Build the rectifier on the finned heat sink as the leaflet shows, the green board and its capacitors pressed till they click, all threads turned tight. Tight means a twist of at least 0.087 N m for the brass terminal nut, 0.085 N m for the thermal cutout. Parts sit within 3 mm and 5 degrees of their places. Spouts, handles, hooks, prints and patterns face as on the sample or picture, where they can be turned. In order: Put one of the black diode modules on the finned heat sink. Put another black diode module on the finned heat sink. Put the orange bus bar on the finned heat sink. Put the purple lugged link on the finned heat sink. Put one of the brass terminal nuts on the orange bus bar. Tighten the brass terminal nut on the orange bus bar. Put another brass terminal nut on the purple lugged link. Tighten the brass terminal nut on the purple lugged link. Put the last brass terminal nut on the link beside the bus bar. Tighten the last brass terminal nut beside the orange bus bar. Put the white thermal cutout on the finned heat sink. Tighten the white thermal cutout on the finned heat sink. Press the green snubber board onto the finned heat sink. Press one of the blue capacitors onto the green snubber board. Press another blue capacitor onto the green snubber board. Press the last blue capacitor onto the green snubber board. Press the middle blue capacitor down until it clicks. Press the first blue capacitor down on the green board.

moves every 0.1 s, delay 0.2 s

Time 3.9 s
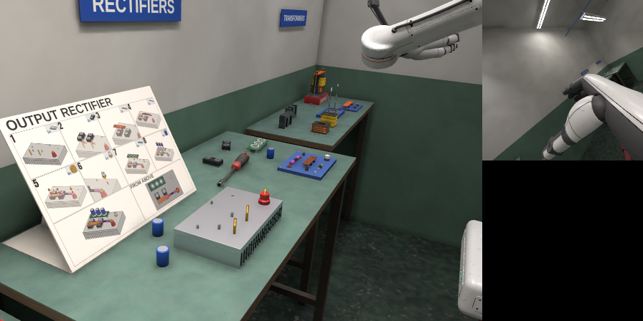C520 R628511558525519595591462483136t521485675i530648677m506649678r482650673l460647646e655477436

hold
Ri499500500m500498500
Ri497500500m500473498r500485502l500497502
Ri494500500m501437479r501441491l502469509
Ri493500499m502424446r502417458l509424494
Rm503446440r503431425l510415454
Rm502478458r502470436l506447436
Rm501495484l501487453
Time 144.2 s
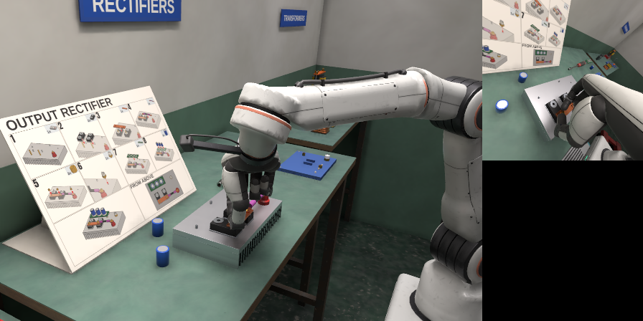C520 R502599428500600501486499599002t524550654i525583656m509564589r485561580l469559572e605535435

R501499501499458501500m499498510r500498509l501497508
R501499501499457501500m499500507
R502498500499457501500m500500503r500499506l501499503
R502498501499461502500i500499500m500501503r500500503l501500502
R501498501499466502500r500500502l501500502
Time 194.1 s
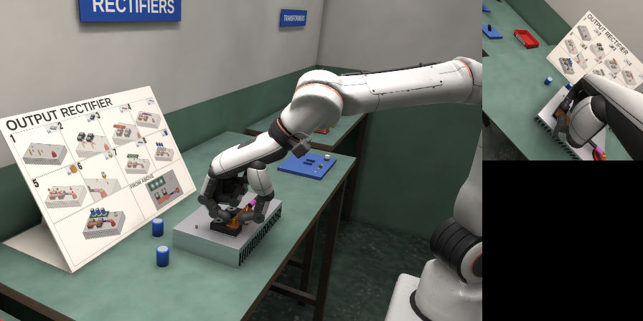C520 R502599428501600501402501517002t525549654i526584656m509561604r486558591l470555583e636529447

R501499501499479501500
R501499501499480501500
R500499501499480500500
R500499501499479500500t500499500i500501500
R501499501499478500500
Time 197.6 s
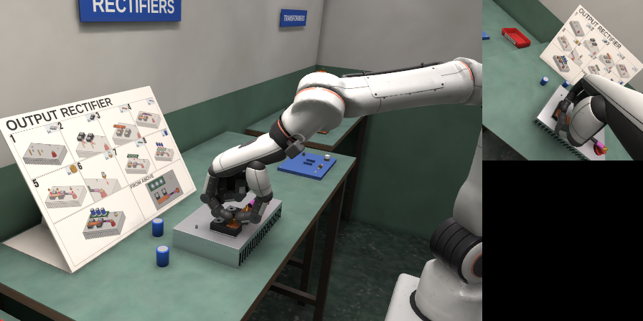C520 R502599428500600499407500538000t524553654i526579657m509563589r486559580l469559573e636529447

R500500499500542499500
R500500499500541499500
R500500499500540498500
R500500500500540498500
R499500499500536498500
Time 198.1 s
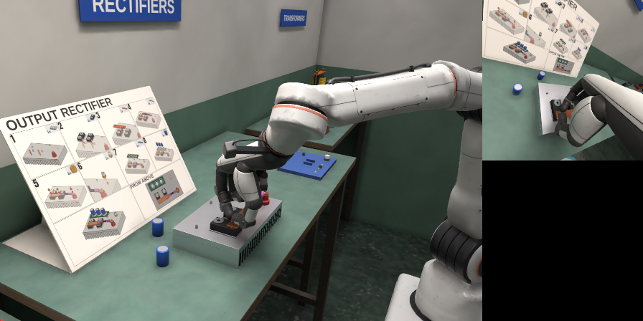C520 R502599428498600499457500590000t524553655i526579657m509564589r486561580l469559572e620530441

R499500499500529498500t502506497i501495497
R499501500500522499500t500502499i500498499
R500501500499514499500t500499500i500500499
R500501500499503498500t500498500i500501500
R501500500499492498500t500497500i500502500
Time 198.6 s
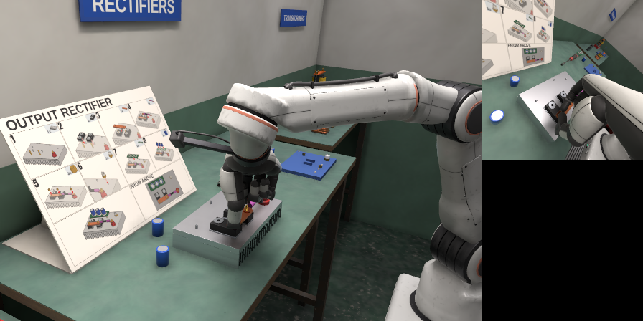C520 R502599428498600501511499599000t523554654i526579657m509564589r486561580l469559572e601537433

R502500500500482499500t500497500i500503500
R502499501500474500500t500497500i499504500m500499502r500499501l500499501
R502498501500467500500t501498500m500499508r500499502l500500504
R502498501500463501500t501499500m500499508r500497509l500498505
R502499500499461501500m500500509r500499507l501498508
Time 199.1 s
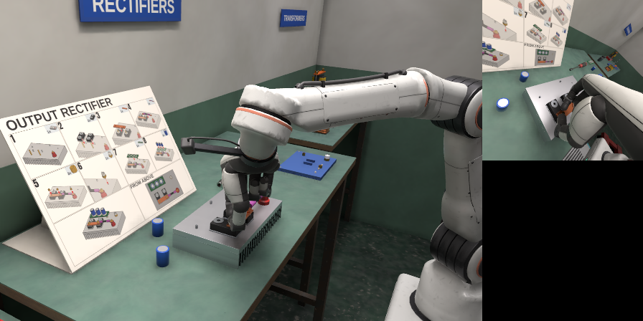C520 R501599428501600500483500599002t523550654i525583657m509563590r486560580l469558573e606535435

R501499500499460501500r500499504l501498506
R501498501500459501500m499501505r500500503l501499505
R502498500499459501500m499500503r500500503
R502498501499463501500m500500503r500500503l501500502
R501498501499467502500m500500503r500500503l501500502
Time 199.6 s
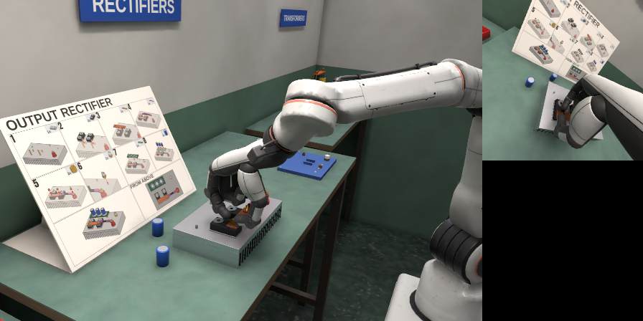C520 R501599428502600501421501561003t524549655i525584657m509563601r486558589l469556583e626529444

R501499501499471502500m500500503
R501499501499474501500r500499502
R501499501499477501500
R501498501499479501500
R501498501499480501500
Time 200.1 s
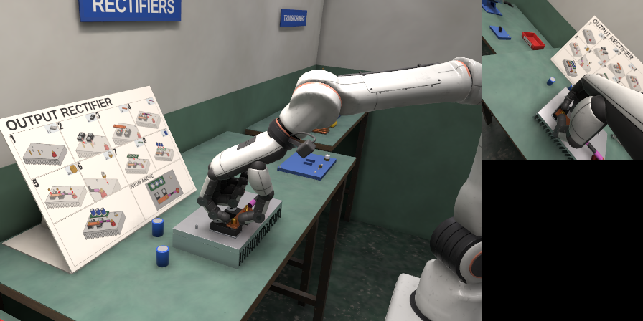C520 R501599428501600501400501509003t524549655i525585657m509562605r486557593l470556585e636529447

R500499501499480500500t500499500i500501499
R501499501499480500500
R501499501499480500500i500501500
R501499501499481500500
R500500501499484500500
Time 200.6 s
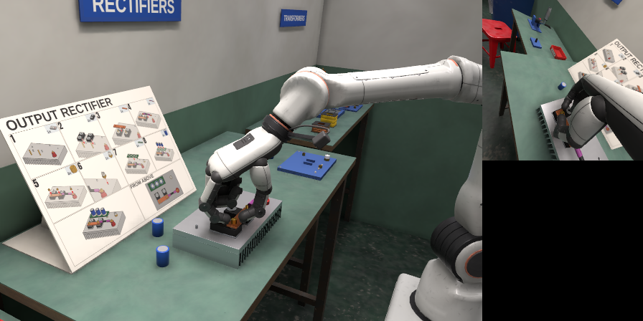C520 R501599428500600501404500471004t524548655i525585656m509562605r486557594l470556585e636529447

R500499500499488500500
R501498500499492500500
R501499500499495500500
R501500501
hold
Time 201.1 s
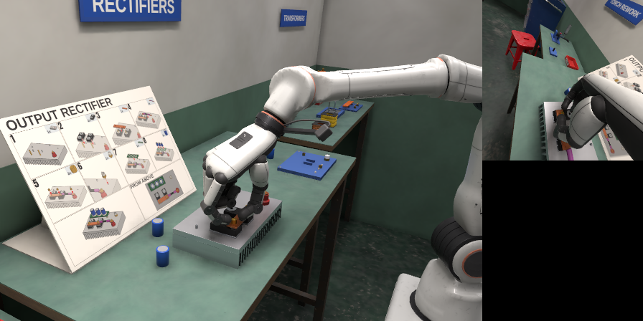C520 R501599428500600500414500449004t524548654i525586657m509562605r486557594l470556585e631529447

hold
hold
R501499500500503500500
R502500500500506500500t500503500i500497500
Rt500505500i500495500
Ri500495500
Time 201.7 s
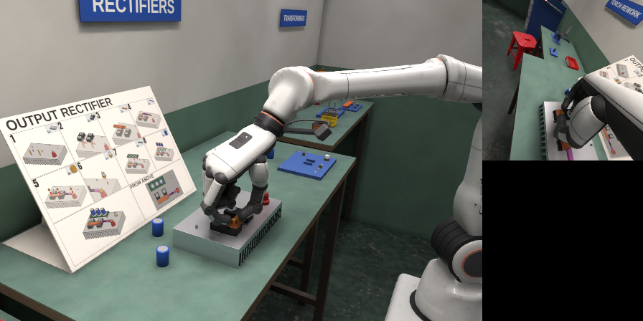C520 R501599428500600500413500450004t524548654i525586657m509562605r486557594l470556585e631529447

Rt500503500i501495500
Rt500503500i501494500
Rt500503500i500498499
Rt500503500i500500499
Rt501507496i502490495m500500498r500500498l500500498
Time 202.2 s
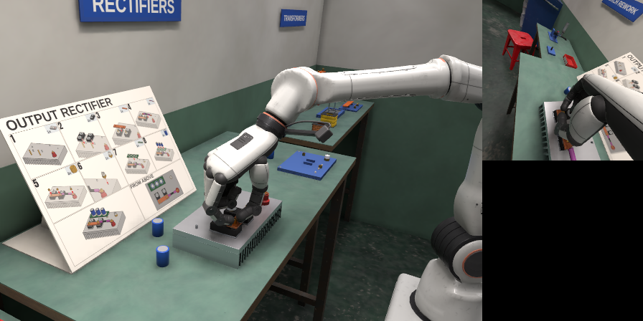C520 R502599428500600500412500453000t524554655i526580658m509562605r486557594l470556585e632529447

R501499501500502500500t501504497i501493497m500500496r500501497l500500497
R500499501500509500500t501502498r500501496l500500497
R501500501500517500500t501504498m500500497l500501497
R501499501500521500500
R501499501500522501500t501506497i501493496m500500498r499500499
R501499501500523501500
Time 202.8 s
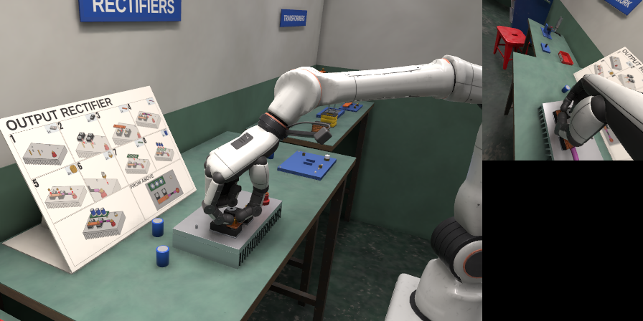C520 R501599428500600500406500465000t524554654i526579657m509562601r486558590l470556581e634529447

R501499501500522500500
R501499501501522500500t501508497i502491496m500500499r500500498l501500499
R501499501501522500500
R501499501500521500500t501509496i502490495m500500498l501500498
R501499501500522500500
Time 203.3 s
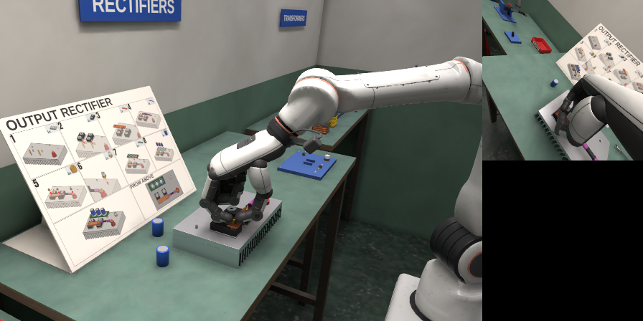C520 R501599428500600500400500506000t524554654i526579657m509562599r486558588l470557580e637529448

R501499501500522500500t501510495i501489494r500501499
R501499501500522500500
R501499501500522500500t501511494i502488493m500500499r500501499
R501499501500520500500
R501499501501512500500t502513493i503487492m500500499r500500499l500501499
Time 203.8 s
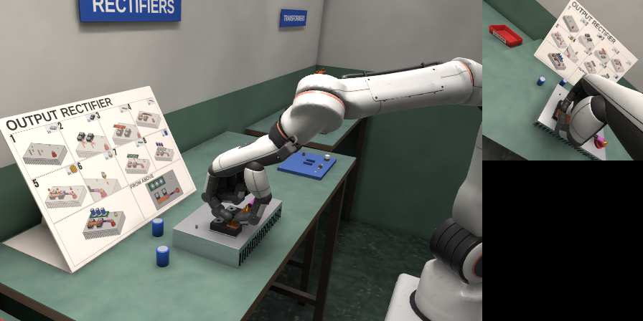C520 R501599428500600499411500546000t524554655i526579658m509562597r486558586l470557578e633529447

hold
R501499501500501499500
Rt502514492i502486491m500500499r500501499l501500499
Rt502515492i502485491m500500498r500501498
Rm500501497r499501497l500500498
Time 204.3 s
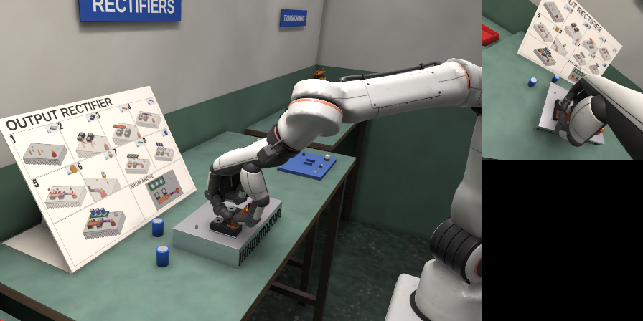C520 R502599428500600500422500562000t524554655i527579658m509562596r486558585l469558577e629529445

R501499501500499500500t502512494i502488493r500501498
R501499501500497500500t501504498i501496498m500500501r500500501l500500501
R501499501500494500500t500499500i500501500
R501499501500492500500t500498500i500502500
R501499501500490501500t500497500i500503500
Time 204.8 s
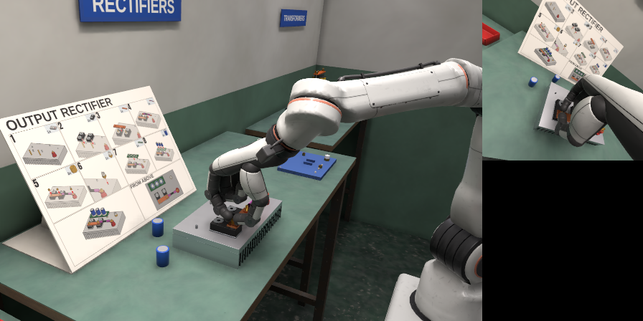C520 R501599428500600501421500561000t524553655i526579658m509563593r486560583l469558576e629529445

R501499501499485501500t500497500i500503500
R502499501499479500500t500495500i499506500m500500503r500499502l501499501
R502500501500475500500t500497500i499504499m500498505r500500503l501498504
R501499501500474500500m500500503r500500503l501498505
R501499501499476500500m500500503r500500503l500499505
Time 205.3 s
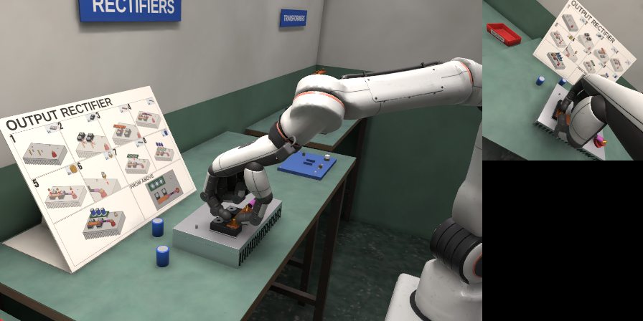C520 R502599428501600500408500539002t524549655i526583658m509563596r486559585l469557577e634529447

R500498501499478501500m500500503r499500503
R501498501499479501500m499499505r499500503l500500502
R501499501499480500500m499500503r500500503
R500499501499480500500m500501503r500499502l501500501
R500500500499480500500m500501502r500499502
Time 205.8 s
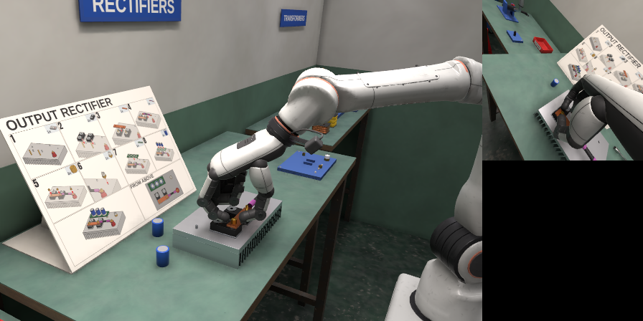C520 R502599428500600501400500496005t524548655i525586657m509561602r485559591l469555584e637529447

R501499500499482501500
R501499500499485501500r500499501
R501499501499488500500
R501500501499492499500
R501499501499496500500
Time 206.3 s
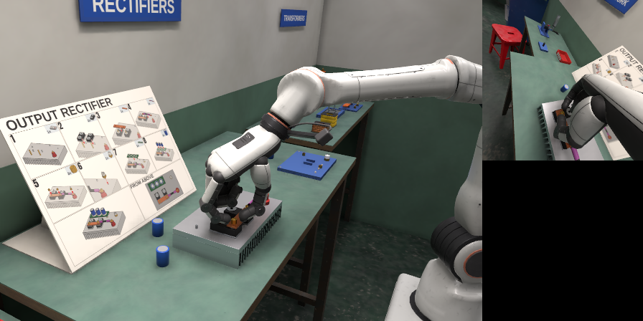C520 R501599428499600501407500462005t524548655i525586657m509562605r486558593l470555585e634529447

hold
R501499500500500500500
hold
hold
hold
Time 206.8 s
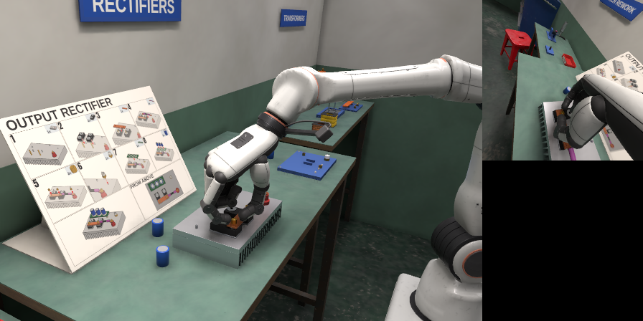C520 R502599428500600500411500455005t524548655i525586657m509562605r486557594l470555585e633529447

R501499500500503500500
R501500500500507500500
R501500500500512500500
R501499500500516500500
R501499500500518500500
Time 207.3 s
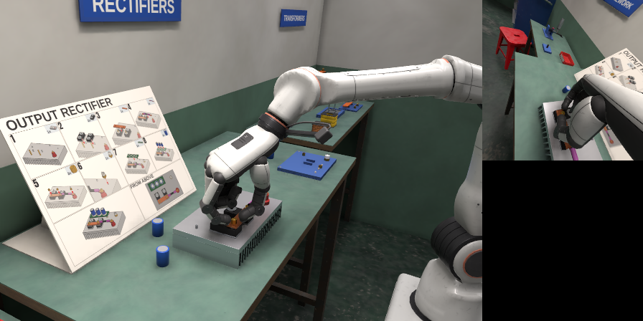C520 R502599428500600500408500462005t524548655i525586657m509562605r486557594l470555585e633529447

R501499500500520501500
R501498500500522501500
R501498501501522500500
R501500501501523500500
R500500500501524500500
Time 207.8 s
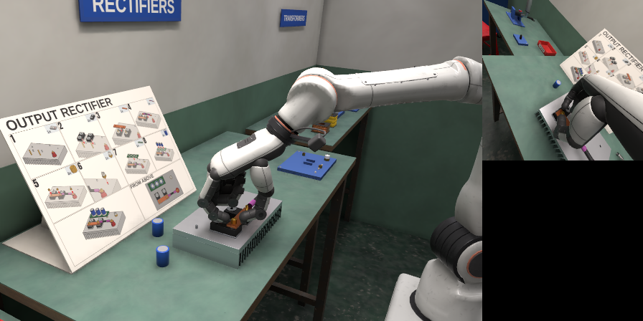C520 R502599428500600499400500498005t524548655i525586657m509562605r486557594l470555585e637529447

R500499500501524500500
R500499501501522500500
R501500501500519500500
R501500500500514500500t500503500i500497500
R501500500501508499500t501505500i501495500
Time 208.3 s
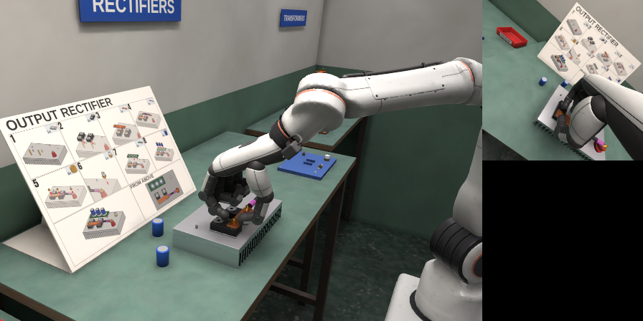C520 R501599428499600500408500540005t524548655i525586657m509562605r486557594l470555585e635529447

Ri501495500
Rt500504500i500494500
Rt500503500i500495500
Rt500503500i501494500
Rt500504500i500499499
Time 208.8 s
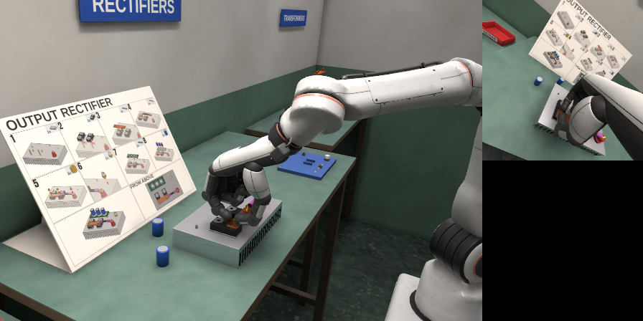C520 R502599428500600500413500549000t524553655i526580657m509562605r486557594l470555585e632529446

R501500501t500504497i501494496r500500499l500500499
Rt502513492i503486491m500500496r500501496l500501497
Rt503522486i505477485r500500496l501500496
R501500501500501500500t504524485i505476484m500500495r500500496l501501496
R501500500500508500500t503525485i504475484m500500495r500500496l501501496
R501500501500516500500r500501496
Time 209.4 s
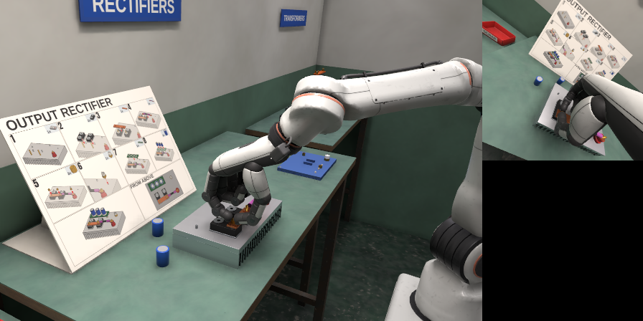C520 R502599428500600500413500549000t525554655i527579657m509562601r486557590l470556581e632529446

R501500501500520500500m500500496r500501496l501501497
R501500500499521500500m500500496r500501496l500501497
R501500500500520500500
R501500501500520500500t505525484m500500496r500501496l500501497
R501500501500521500500
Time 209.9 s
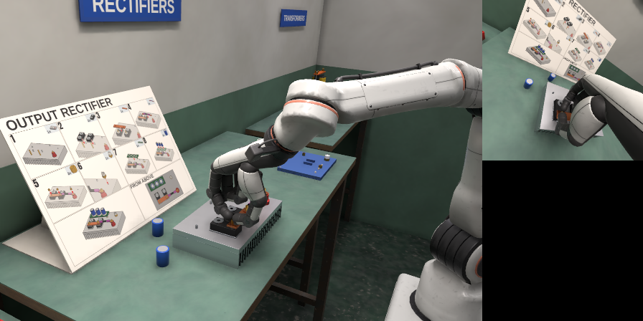C520 R501599428500600500432500573000t523554655i527579657m509562594r486558584l470558576e626529444

R501500501500521500500m500501497r499501497l500501498
R501500500500521499500
R501500500499521499500t507526484m500502498r499502499l500501499
R502500501499521500500
R502500501500521500500
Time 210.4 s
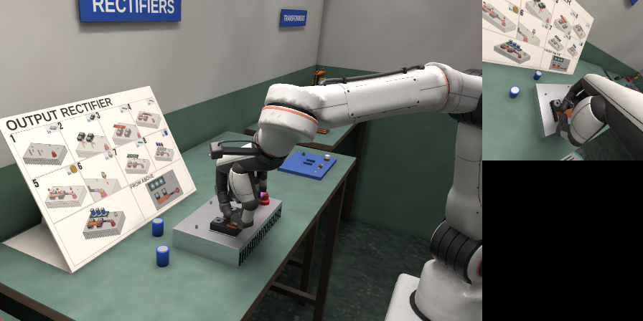C520 R501599428500600500464500593000t521554655i527579658m509563590r486559580l469559573e615531439

R502500500500521499500
R502500500500520500500
R502500500500512500500t512526484r500501499
hold
hold
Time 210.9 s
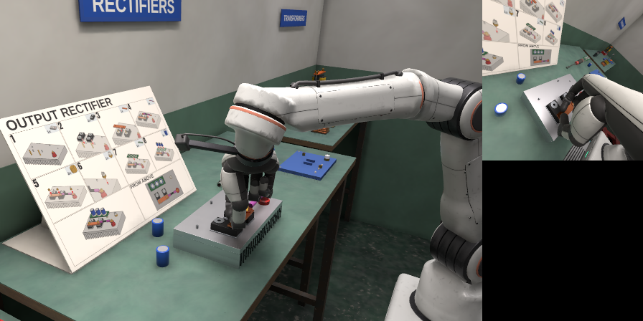C520 R501599428499600500500500600000t518554655i527578657m509564589r485560580l469560572e604535434

hold
Ri504479485
Rt506525486i503481488
hold
R501500503500497500500t504517491i502489492m500500503r500499502l501499502
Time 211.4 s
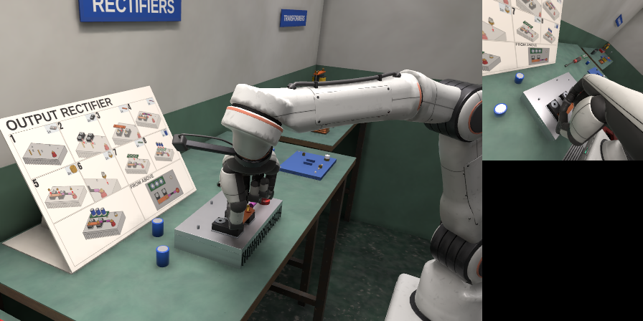C520 R502599427500600500501500600000t523557653i527571654m509564589r486561579l469560572e602536434

R501500503500494500500t503502498i500503499m500498509r500499506l502497507
R501500503500492500500t502492501i497513502m500497512r500495510l501498507
R500500503500489500500t502491501i497514503m500500509r500497511l500498505
R501499502500483500500t501492501i498511503m500500508r500499507l500499502
R502499501499477500500t500497501i499506502m500500503r500500503l500500502
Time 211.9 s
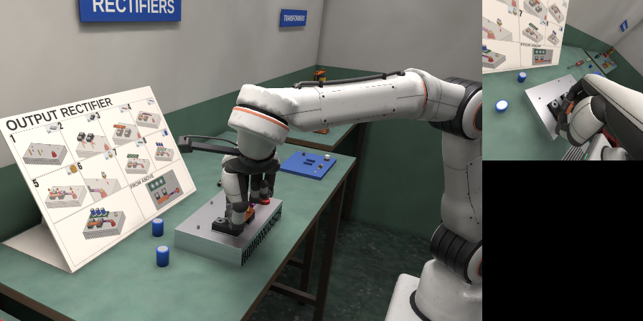C520 R502599428500600501493499600000t524553654i527578654m509561599r486557588l469557579e604535434

R502498501499469501500m500500503r500500502l501500502
R501498501500463501500i499500500m500500501l501500502
R501498500500460501500l500500502
R501498500500459501500l500500502
R501498501499460502500
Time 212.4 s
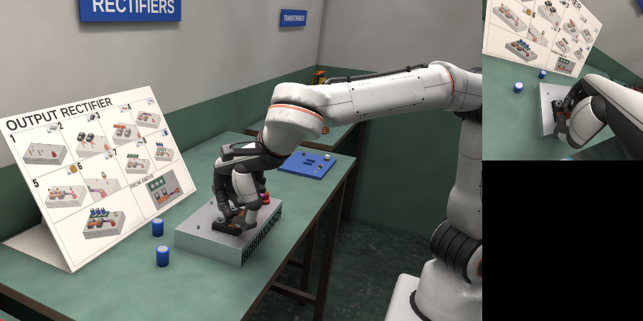C520 R502599428502600501443501582005t524548655i525586657m509562605r486557594l470556582e618531441

R501497501499462502500l501499501
R501498501499467502500l501499501
R501498501499471502500
R501498501499477501500
R501498501499482501500
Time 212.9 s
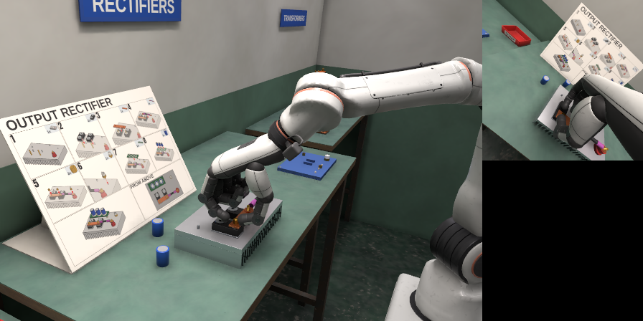C520 R502599428501600501404501528005t524548655i525586657m509562605r486557594l470556584e634529447

R500498501499487502500
R500498501499491502500
hold
R501499501500499500500
hold
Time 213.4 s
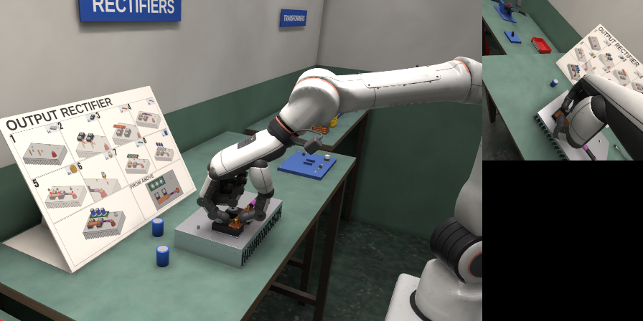C520 R501599428500600500400500501005t524548655i525586657m509562605r486557594l470555584e637529448

hold
hold
R503500500500505500500
R505500500500509500500t500503500i500497500
R504499500t500505500i501495500
R502498501500502500500i501494500
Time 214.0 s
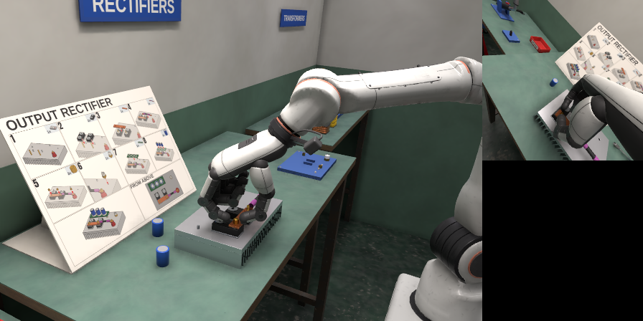C520 R502599428500600500400500506005t524548655i525586657m509562605r486557594l470555584e638529448

R501499501t500504500i501494500
Rt500503500i500494500
Rt500503499i500500499
Rt500499499i500498498
Rt501508495i502489494m500500498r500501498l500500498
Rt503517490i504480489m500499495r500500496l501500496
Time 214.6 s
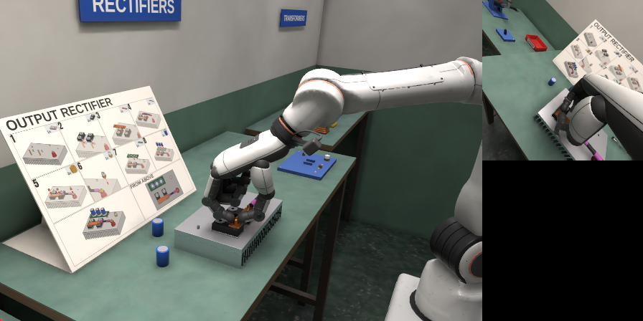C520 R503599428500600500400500510000t524554655i526580658m509562605r486557594l470555584e638529448

Rt504525486i506475484r500500496l501501496
R502499500500501500500m500500495r500500496l501501496
R502499500500509500500i506475484m500500495r500500496l501501496
R501500500500517500500i506474483r500500496
R501500501500521501500m500500496r500501496l500501497
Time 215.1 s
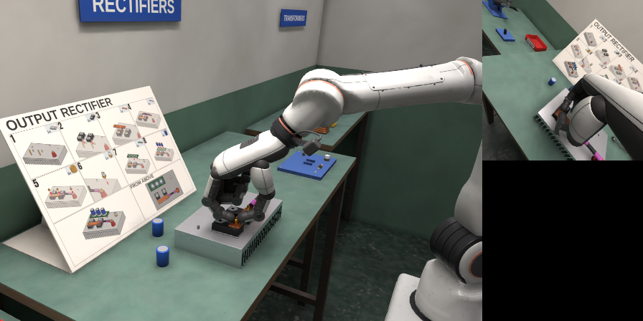C520 R503599428500600500401500510000t524554655i526580657m509561600r486557590l470556580e638529448

R501500501500522500500m500500496r500501496l500501497
R501499501500521500500
R501499500500520500500m500501496r499501496l500501497
R502499500500513500500
hold
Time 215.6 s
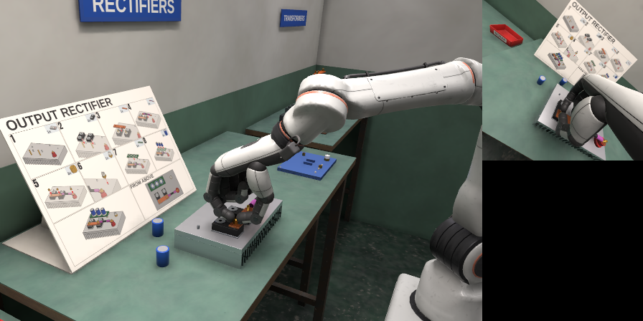C520 R502599428500600500411500545000t522554655i526579657m509561593r486557583l470558575e634529447

Rm500502498r500502499l500501499
R502499501
hold
Rt508525485r499502499
Rt506519489i504481488r500501499
R502500501500497500500t502507497i501493497
R502500501500494500500t500499500i500501500r500499500
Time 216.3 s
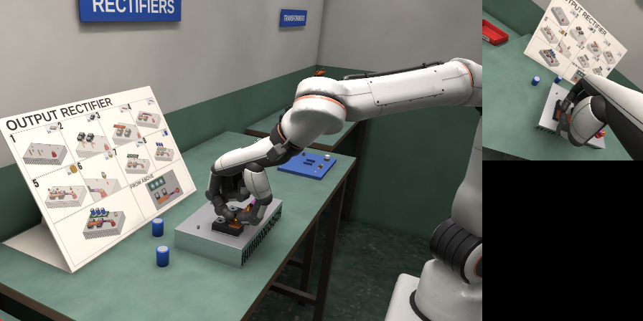C520 R502599428500600500417500555000t521554655i526579657m509564589r486560580l469560572e632529446

R502500501500492500500t500498500
R502500501500490500500t500497500i500502500
R501499501500485500500t499497500i499503500
R501499501500481500500t500494500i499506500m500499503r500499502l500499502
R501499501500480500500t502496500m500499508r500496504
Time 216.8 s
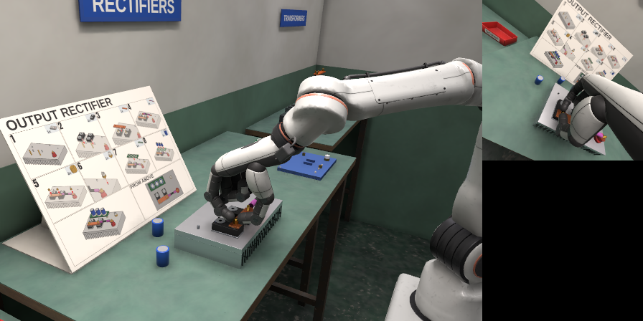C520 R503599428500600500411500546000t521553655i526580657m509564589r486560580l469560572e634529447

R501498501500481501500m500499508r500498508l501497507
R501498501499485501500t502500500m499500509l501498504
R501499501499490500500i500499499m499500503r500499505l501498507
R501499501499495500500t501500500i500499499m500500503r500500503l501499506
Rm500500503r500500503
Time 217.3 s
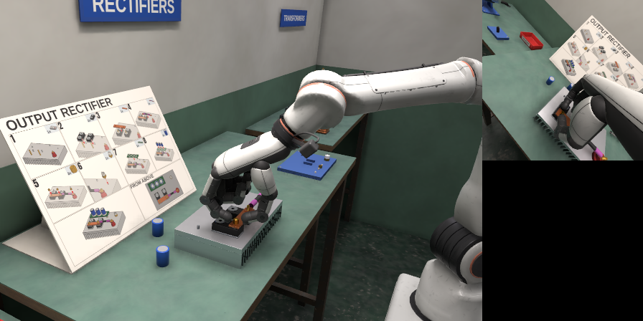C520 R503599428500600501401500514006t523548655i525586657m509563598r486557587l469557578e638529448

Rr500500503
Rm500500503r500500503l500500501
Rm500500503
hold
Rm500499502r500501501
hold
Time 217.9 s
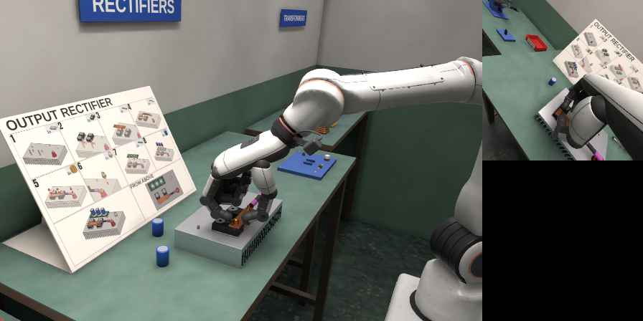C520 R503599428500600500400500509005t524548655i525586657m509562604r486556593l469556584e639529448

R500499501
R500499501500502500500
R499499500500504500500
R500500500500506500500
R500500500500508500500
R501500500501508500500
R501499501501505501500t500503500i500497500
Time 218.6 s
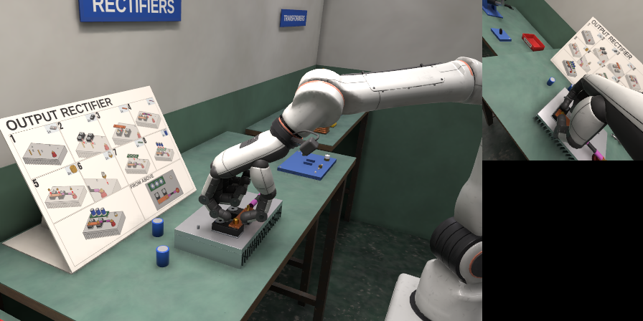C520 R502599428500600500401500515005t524548655i525586657m509561605r486557594l469556584e638529448

R501499501500502500500t500505500i500495500
R501499501500501500500
Rt501504500i501495500
Rt500503500i500495500
Rt500503500i501495500
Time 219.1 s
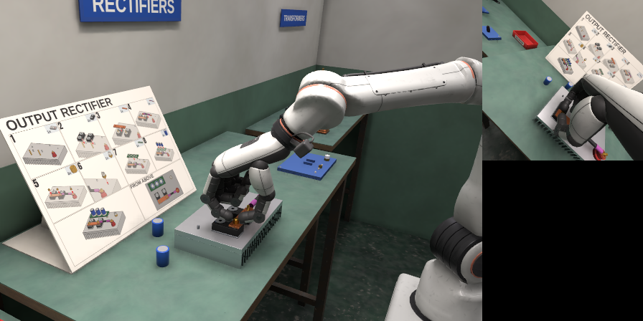C520 R502599428500600500403500523000t524552655i526582657m509561605r486557594l469556584e637529448

Rt500498500i501495500
Rt501508495i502491495m500501498r500500498l501500499
Rt502518490i503483489m500500496r500500496l501501496
Rt504526485i505477483m500500495r500500496
R501500499500501500500m500500495r500500496l501501496
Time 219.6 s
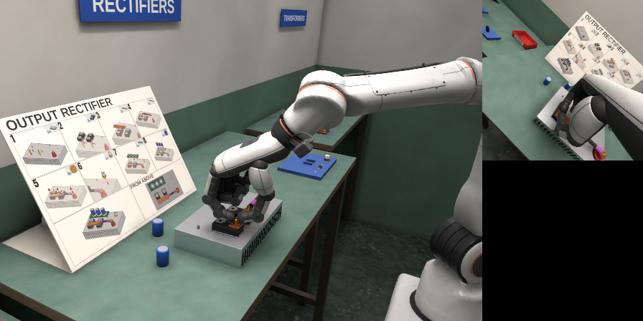C520 R502599428500600500403500523000t524553655i527578658m509562604r486557593l470556584e637529448

R501500499500509500500t505526485i502476483m500500495r500500496l501501497
R501500501500517500500m500500496r500500496l501501497
R501500502500521500500i505475483m500500496r500501496l500501497
R501500501500522500500t508526485m500500496r500501496l500501497
R501500501500522500500m500500496r500501496l500501497
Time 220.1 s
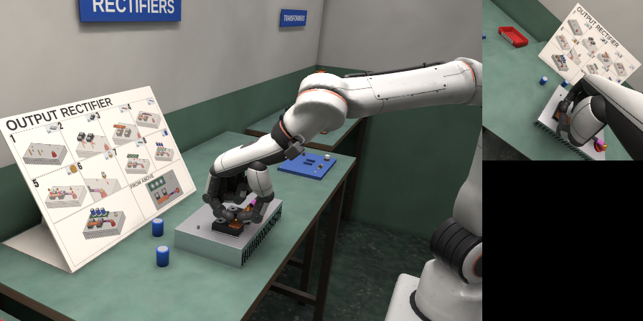C520 R502599428500600500408500539000t521554655i526578658m509562596r486557586l470557577e636529447

R501500501500520500500m500501496r499501496l500501497
R501500501500513500500
Rt509526485m500502498r499502498l500501498
hold
hold
